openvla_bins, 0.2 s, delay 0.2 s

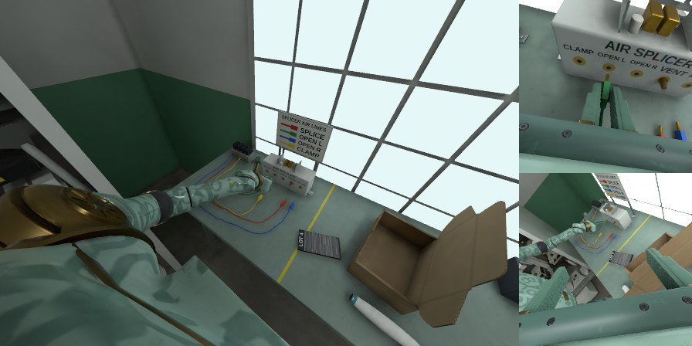R 459 81 160, -50 -13 86, 86 1 50, 110. L 45 30 810, 47 -1 88, 80 42 -43, 14. Base. Head 37 43. Camera 638, 0 -73 -69

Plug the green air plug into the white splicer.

128 128 128 128 128 128 255 131 125 133 128 128 128 1 128 128 128 128 128
